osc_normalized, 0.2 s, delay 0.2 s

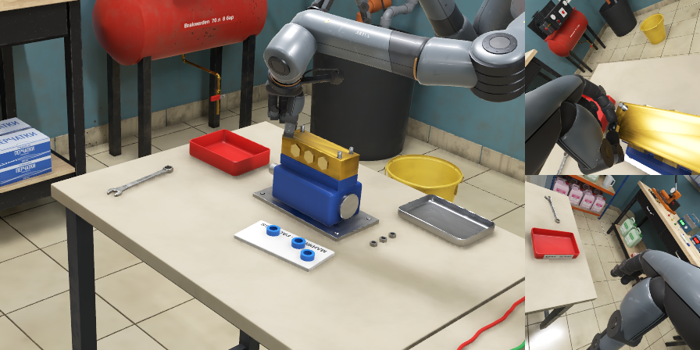R 480 -174 263, 0 0 -100, 100 0 0, 96, tips 17 -13 122, 29 106 123, 6 107 125, -18 107 121. L 592 186 143, 0 0 -100, -5 100 0, 2, tips 17 -33 108, 25 -59 109, 6 -44 75, -13 -40 66. Base. Camera 634 1745 787, 0 -90 -43, -100 -3 5

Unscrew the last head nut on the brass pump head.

[0.000, 0.000, 0.000, 0.000, 0.000, 0.000, -1.00, 0.000, 0.000, 0.000, 0.000, 0.000, 0.000, 0.000, 0.000, 0.000, 0.000, 0.000, 0.000, -0.002, 0.012, -0.004, 0.020, 0.005, 0.498, 0.99, 0.002, -0.014, -0.001, -0.001, 0.001, 0.000, 0.000, 0.000, -0.007, 0.000, 0.000, -0.007, 0.000, 0.000, 0.000]
